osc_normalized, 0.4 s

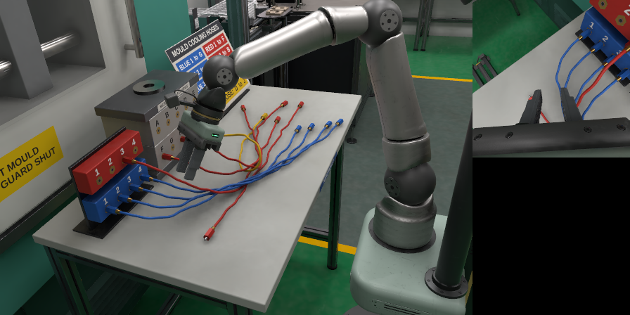R 494 266 153, 28 41 -87, 82 -57 0, 29. Base. Camera 47 943 664, 37 -77 -52, -92 -39 -8

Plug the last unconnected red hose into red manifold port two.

[-0.170, 0.024, -0.228, -0.001, -0.013, 0.431, 0.48, 0.000, 0.000, 0.000]
